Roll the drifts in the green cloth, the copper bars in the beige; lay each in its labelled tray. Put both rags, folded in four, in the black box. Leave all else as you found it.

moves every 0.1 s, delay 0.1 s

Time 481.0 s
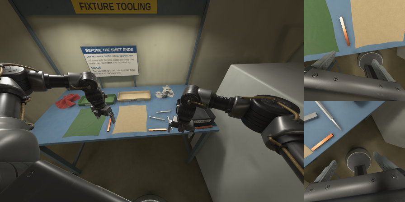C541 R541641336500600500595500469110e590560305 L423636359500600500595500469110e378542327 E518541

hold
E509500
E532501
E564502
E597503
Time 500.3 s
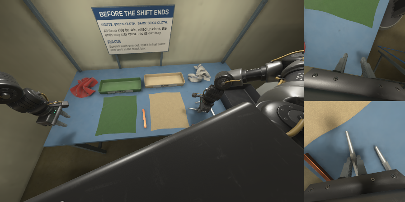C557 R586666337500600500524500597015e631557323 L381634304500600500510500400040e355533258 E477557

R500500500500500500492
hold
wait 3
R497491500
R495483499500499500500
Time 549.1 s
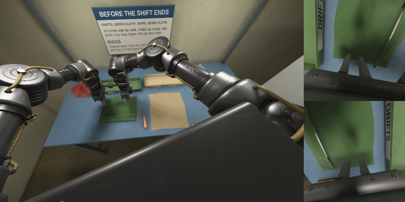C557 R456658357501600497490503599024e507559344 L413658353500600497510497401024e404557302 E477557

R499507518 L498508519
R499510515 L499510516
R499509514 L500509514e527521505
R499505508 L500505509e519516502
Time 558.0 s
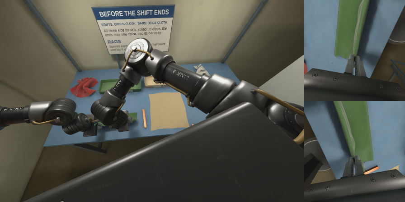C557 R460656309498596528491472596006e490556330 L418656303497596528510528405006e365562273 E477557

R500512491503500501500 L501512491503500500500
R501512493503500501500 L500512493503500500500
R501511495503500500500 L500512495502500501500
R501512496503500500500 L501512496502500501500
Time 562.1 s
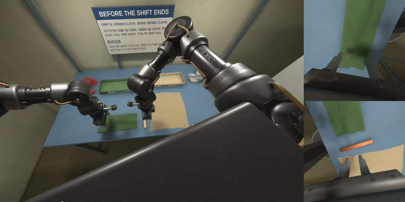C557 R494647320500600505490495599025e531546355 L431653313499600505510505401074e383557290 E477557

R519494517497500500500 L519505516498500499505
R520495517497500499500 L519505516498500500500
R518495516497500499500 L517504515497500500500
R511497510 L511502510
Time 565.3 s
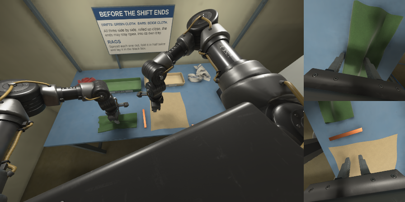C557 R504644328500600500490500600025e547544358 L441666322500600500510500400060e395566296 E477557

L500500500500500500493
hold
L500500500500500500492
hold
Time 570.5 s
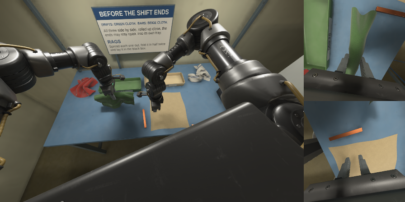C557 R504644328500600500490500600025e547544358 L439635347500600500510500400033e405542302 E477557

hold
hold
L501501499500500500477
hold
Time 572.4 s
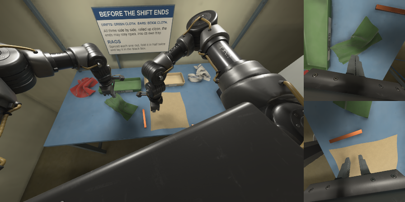C557 R500645328495600502498498600032e546546358 L436637348500600500503500400014e405543302 E477557

R476509497502513509504 L481514507500512500508
R476509497502513509500 L482513507501512500500
R477509497502512509503 L483513507501511500508
R477509498502513509500 L483513507500511500500
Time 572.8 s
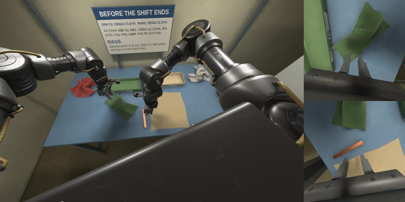C557 R490649327483598506517496598039e543553358 L428643351500600500485500401030e404546302 E477557

R477509498502513509504 L483513507500512500500
R477509497503513510500e488514497 L482513508500512500500
R478509498504514511503 L482512508500512500500
R479510497504514511500 L482512508501512500500
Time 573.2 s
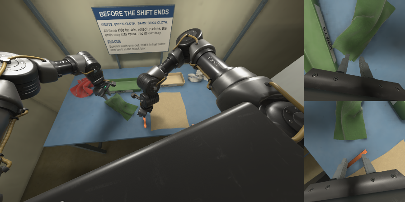C557 R480653326472595515537496593046e538559356 L421648354500600499468499405030e405549302 E477557

R479510498504514512503 L482512508501511500500
R479510498504514512500 L481512507500511500500e503514501
R481510498504514511500 L482511508500511501500e505516500
R488506498502509507500 L489507505500507500500e504510500
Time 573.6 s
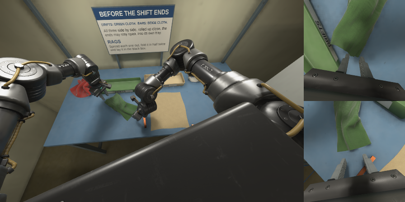C557 R471657325461588527556499583049e533569353 L413653358500600500453500412030e406554303 E477557

Le502503501
hold
hold
hold
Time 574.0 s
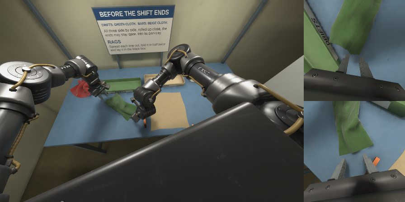C557 R470658325460587529558500581049e532571353 L412654358500600500451500413030e407556303 E477557

hold
R499501500 L499502500
R498501500
hold
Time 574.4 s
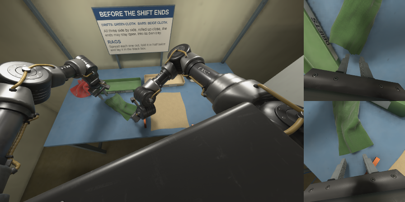C557 R470658325460587529558500582049e532571353 L412654358500600500451500413030e407556303 E477557

R500500500 L500500500
hold
R500500500501500500500
R504497496500497497497 L506500497500501500516
R511492491498493493500 L516500493500503500500
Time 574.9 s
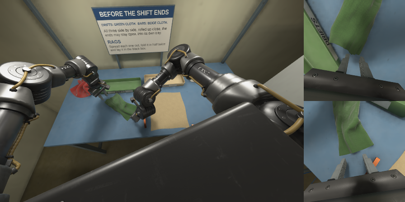C557 R470658325460587529558499582049e531570353 L412654358500600500451500413030e407556303 E477557

R517488487497490489495 L524500489500504500533
R519487485497488487500 L527500488500504500500
R519487485497488487496 L528500488500504500530
R519487486497488487500 L527500489500504500500
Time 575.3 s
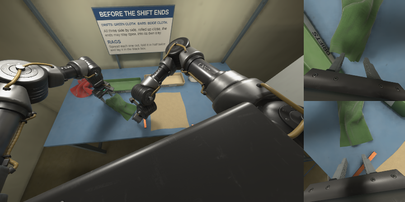C557 R477653320470593520544495590040e528561353 L422654354500600500446500416070e406554303 E477557

R518489487497488488497 L525501490500503500513
R516492489496489488500 L523502490
R514496489494489489497e497486500 L522502490500501500510
R513497489494488489500e496488499 L521502490
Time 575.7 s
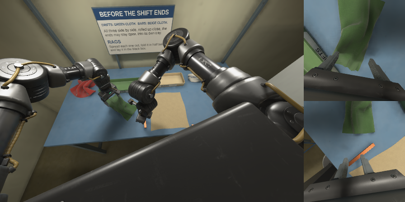C557 R484648314484598511527494596034e525554353 L432654350500600500443500418097e407553303 E477557

R513497489494488489496e497492500 L520502490500501500510
R512496490494488489500 L521502490
R510497492496491492500 L515505493
R505498496498496496500 L508509496
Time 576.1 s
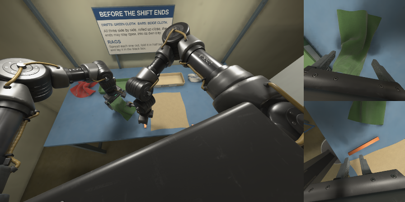C557 R490647310498600501510499600030e523551353 L441655346500600500442500418110e410554304 E477557

L502512499
R500501500 L500513500
L499514500
L500514500
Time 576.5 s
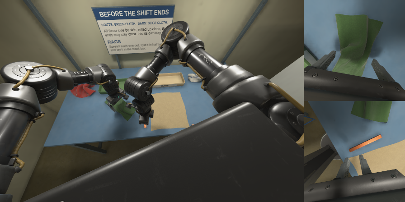C557 R491647309500600500508500600030e523551352 L442660345500600500442500418110e411558304 E477557

L500513500
L500513500
L500511500
hold
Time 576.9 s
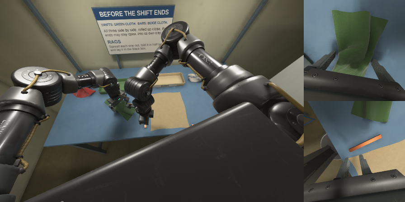C557 R490647309500600500508500600030e523551353 L442666345500600500442500418110e412562304 E477557

L500501500
hold
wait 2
L500500500500500500497
hold
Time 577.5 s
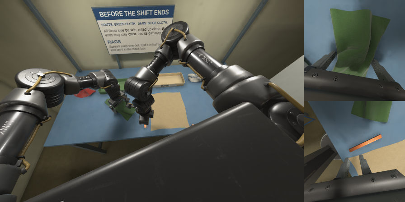C557 R490647309500600500508500600030e523551353 L442666345500600500442500418110e412562304 E477557

hold
L500500500500500500497
hold
L500501500500500500497
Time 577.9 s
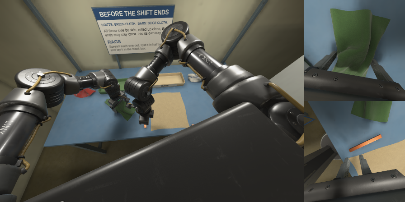C557 R490647309500600500508500600030e523551353 L442666345500600500442500418104e412562304 E477557

hold
L500500499500500500497
hold
L500500500
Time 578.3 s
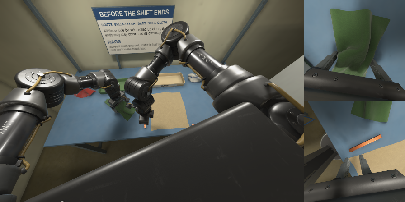C557 R490647309500600500508500600030e523551353 L442666345500600500442500418098e412562304 E477557

hold
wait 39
L500500500500500500497
hold
L500501500500500500497
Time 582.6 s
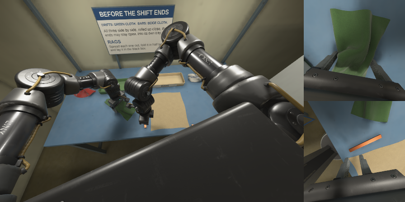C557 R490647309500600500508500600030e523551353 L442666345500600500442500418095e412562304 E477557

hold
L500500499500500500497
L500500500
L500500500500500500497
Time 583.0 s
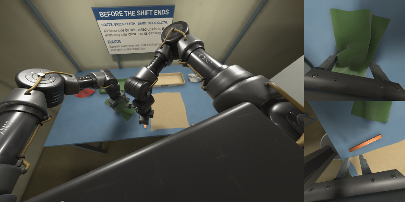C557 R490647309500600500508500600030e523551352 L442666345500600500442500418089e412562304 E477557

hold
L500500500500500500497
hold
L500501500500500500497
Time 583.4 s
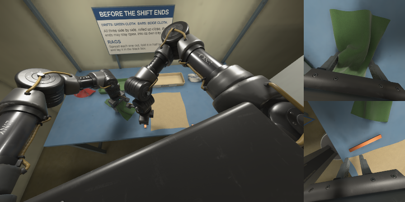C557 R490647309500600500508500600030e523551353 L442666345500600500442500418083e412562304 E477557

hold
L500500499500500500497
hold
L500500500500500500497
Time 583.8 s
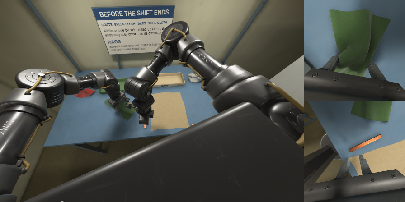C557 R490647309500600500508500600030e523551352 L442666345500600500442500418077e412562304 E477557

hold
L500501500500501500497
hold
L500500499500500500500
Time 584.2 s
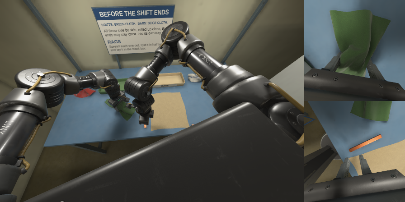C557 R490647309500600500508500600030e523551353 L442666345500600500442500419071e412562304 E477557

L500500499500500500497
hold
L500500500500500500497
hold
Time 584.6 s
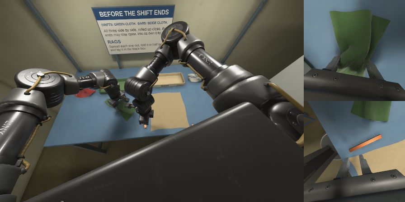C557 R490647309500600500508500600030e523551353 L442666345500600500442500419066e412562304 E477557

L500500500500500500497
L500501500
L500501500500500500497
hold
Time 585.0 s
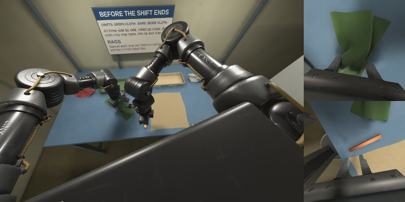C557 R490647309500600500508500600030e523551353 L442666345500600500442500419060e412562304 E477557

L500500500500500500497
hold
L500500500500500500497
hold
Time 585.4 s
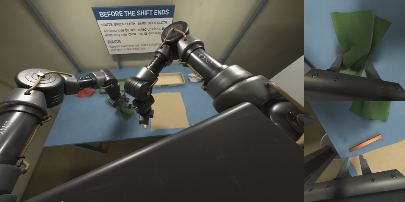C557 R490647309500600500508500600030e523551353 L442666345500600500442500419054e412562304 E477557

L500500500500500500497
hold
L500500500500500500497
hold
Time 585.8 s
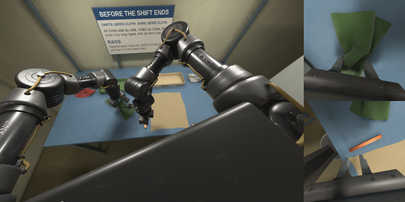C557 R490647309500600500508500600030e523551353 L442666345500600500442500419048e412562304 E477557

L500501500500500500497
hold
L500501499500500500497
L500500499
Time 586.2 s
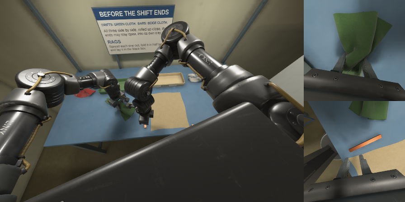C557 R490647309500600500508500600030e523551353 L442666345500600500442500419043e412562304 E477557

L500500500500500500497
hold
L500500500500500500497
hold
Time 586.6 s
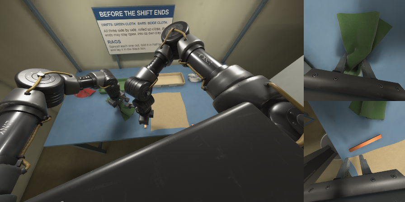C557 R490647309500600500508500600030e523551353 L442666345500600500442500419037e412562304 E477557

L500501500500500500497
hold
hold
L500500500500500500497
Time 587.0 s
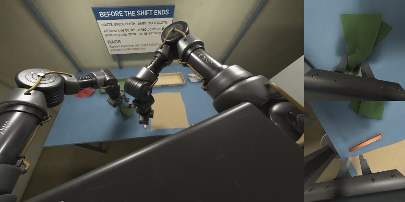C557 R490647309500600500508500600030e523551353 L442666345500600500442500419036e412562304 E477557

hold
hold
hold
hold
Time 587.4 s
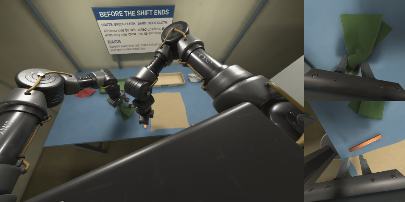C557 R490647309500600500508500600030e523551353 L442666345500600500442500419035e412562304 E477557

hold
hold
hold
hold
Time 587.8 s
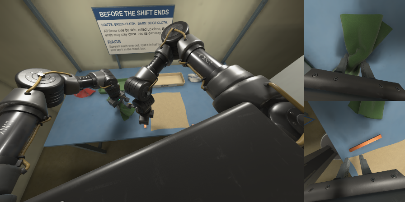C557 R490647309500600500508500600030e523551353 L442666345500600500442500419035e412562304 E477557

hold
hold
hold
hold
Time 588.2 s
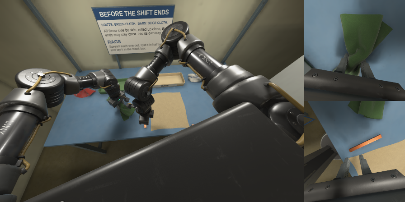C557 R490647309500600500508500600030e523551353 L442666345500600500442500419035e412562304 E477557

hold
L501500500
hold
hold
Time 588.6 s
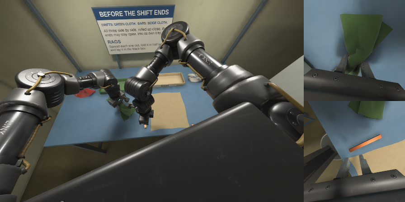C557 R491647309500600500508500600030e523551353 L442666345500600500442500419035e413562304 E477557

hold
hold
hold
R505500500500498500500 L501500496500498500500
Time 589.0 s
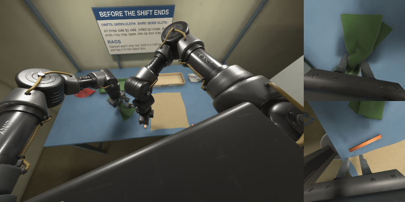C557 R491647309500600500508500600030e523551353 L442666345500600500442500419035e413562304 E477557

R509500501500497500500 L501499492501496500500
R512500501500496500500 L501499490501495500500
R512501501500496500500 L501499490500494500500
R510501500500497500500 L500499487500490500500
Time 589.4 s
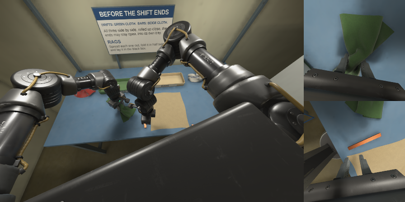C557 R494646310500600500503500600030e527551354 L442666342500600500447500415035e409562303 E477557

R507501500500497500500 L500499485500486500500
R505500500 L499500483500484500500
R505500500500497499500 L499500482499483500500
R506500500500497500500 L499499483500482500500e488501495
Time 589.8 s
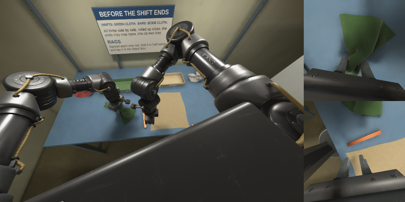C557 R497647310500600500500500600030e529551354 L442666336500600500465500406035e404564300 E477557

R506500501500497500500 L499499483500482500500
R507500501500498500500 L499499484500483500500
R506500500500497500500 L500500483499483500500
R506501500500497500500 L499500483499483500500
